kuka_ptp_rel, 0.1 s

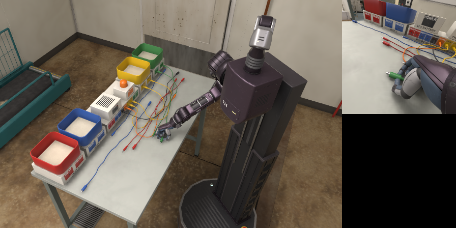R joints -36 19 7 101 2 -23 66, 281 -293 -2, 33 33 -89, 70 -72 0, 2, tips 15 27 90, 15 47 91, 5 37 55, -8 34 49, -18 33 45. Torso joints 839. Base. Camera 791 651 1262, -36 -61 -70, -88 48 4

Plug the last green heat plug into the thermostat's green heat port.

PTP_REL {A1 -0.87, A2 0.12, A3 0.70, A4 1.66, A5 0.30, A6 -1.06, A7 0.25}
GRIP(0.0)
